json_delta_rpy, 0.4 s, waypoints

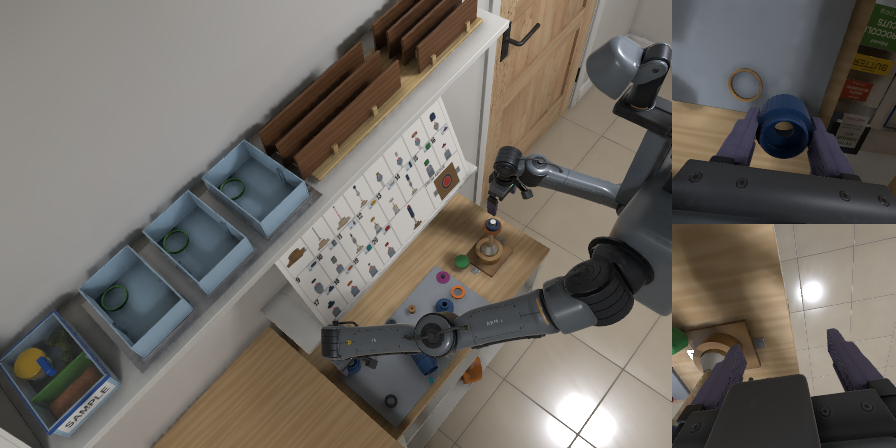R 451 -108 123, 0 0 -100, 0 -100 0, 94. L 489 586 67, 1 1 -100, -1 100 1, 54. Base. Camera -17 803 1694, 45 -28 -85, -72 -67 -16

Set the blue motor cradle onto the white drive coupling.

{"right": {"position": {"x": -0.5, "y": -0.1, "z": -0.3}}, "left": {"position": {"x": -3.7, "y": -9.1, "z": 77.4}, "rotation": {"roll": -0.1, "pitch": 0.2, "yaw": -1.3}, "grip": 0.47}}
